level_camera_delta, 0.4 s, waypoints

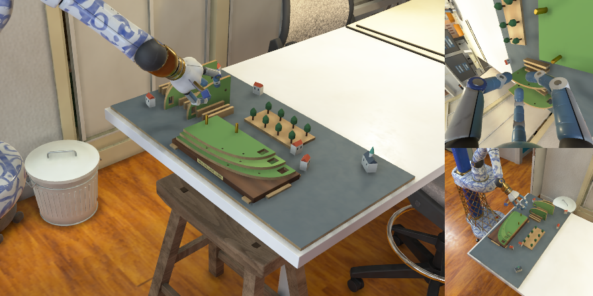R -8 717 1360, 53 62 58, -81 56 14, 28, tips 0 -22 146, 19 11 147, -18 11 146. Base. Camera 864, 2 55 83, 100 -4 0

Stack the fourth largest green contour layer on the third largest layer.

R462496570506537534501t500499500i500500500m499500500 B500500500
